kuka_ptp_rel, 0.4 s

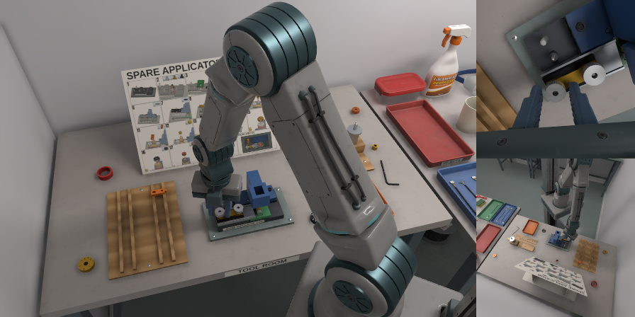R joints 14 29 -9 129 11 23 41, 418 -141 871, 0 0 -100, -95 -30 0, 32. Torso joints 538. Base. Camera 102 371 1677, 31 -62 -72, -90 -43 -2

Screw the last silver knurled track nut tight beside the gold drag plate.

PTP_REL {A1 9.72, A2 -0.22, A3 11.35, A4 0.30, A5 -14.40, A6 -0.71, A7 -33.86}
